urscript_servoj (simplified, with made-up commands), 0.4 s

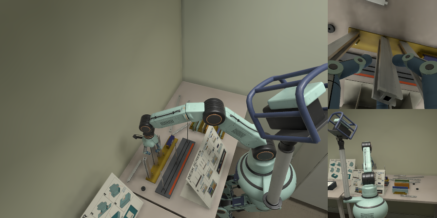R joints -10 32 71 -2 67 127, 570 96 187, 0 0 -100, -45 -90 0, 37, tips 0 -27 147, 23 13 146, -23 13 146. Torso joints 224. Base. Camera 229 728 1266, 24 -65 -72, -96 -27 -8
servoj([-0.1669, 0.5663, 1.2397, -0.0326, 1.1640, 2.2094])
rq_move(188)
set_thumb([0.000, -0.027, 0.147])
set_index([0.023, 0.013, 0.146])
set_middle([-0.023, 0.013, 0.146])
set_torso([0.224])
set_base([0.000, 0.000, 0.0000])

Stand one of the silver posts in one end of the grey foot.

servoj([-0.1670, 0.5654, 1.2402, -0.0325, 1.1640, 2.2093])
rq_move(208)
set_thumb([0.000, -0.020, 0.147])
set_index([0.017, 0.010, 0.147])
set_middle([-0.017, 0.010, 0.147])
